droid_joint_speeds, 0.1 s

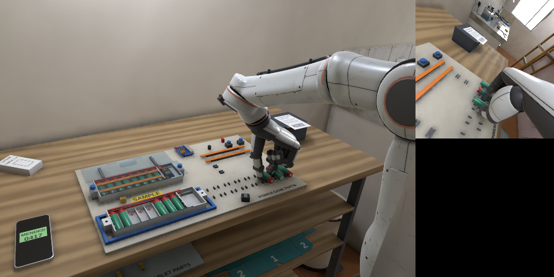R joints -15 0 113 -61 84 79, 534 2 850, -1 4 -100, 27 -96 -4, 1, tips 22 50 177, 22 84 178, 9 61 98, -14 57 87, -30 57 78. Torso joints 294. Base. Camera -213 385 1360, 86 -23 -45, -24 -97 4

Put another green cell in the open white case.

[0.00, -0.01, 0.00, 0.00, 0.01, -0.01, 1.00, 0.000, 0.000, 0.000, 0.000, 0.000, 0.000, 0.000, 0.001, -0.012, 0.001, 0.005, -0.013, -0.004, -0.001, -0.011, 0.000, 0.000, 0.000, 0.00]
